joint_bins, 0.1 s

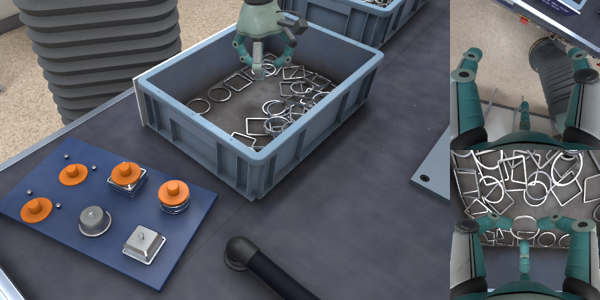R joints -33 127 -13 126 -115 38 41, 338 -461 78, 10 -11 -99, -99 -10 -9, 44, tips 0 -30 133, 25 15 133, -26 14 132. L joints 120 25 -94 89 -105 123 -67, 481 108 377, 0 0 -100, 0 -100 0, 142, tips 0 82 147, 71 -41 147, -71 -41 147. Torso joints 384. Base. Camera 117 -1097 546, 15 67 -73, 98 -21 0

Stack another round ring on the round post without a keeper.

144 131 110 126 156 125 95 52 128 128 128 128 128 128 128 128 128 128 128 128 128 128 128 128 255 128 128 128 128 128 128 128 128 128 128 128 128 128
